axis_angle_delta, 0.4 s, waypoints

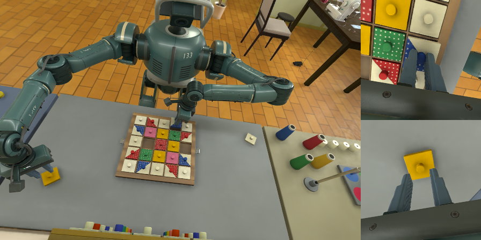R 609 -376 60, 0 -1 -100, 62 -78 1, 28. L 314 62 60, 0 -18 -98, -100 -1 0, 13. Base. Camera 766 7 704, -58 9 -81, -7 98 16

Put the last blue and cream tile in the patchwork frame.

right position: 0.0 0.0 -3.1; rotation: -0.61 0.27 0.75 0.3
left position: 0.1 0.1 -2.3; rotation: 0.00 0.00 -1.00 0.5; gripper: 0.0
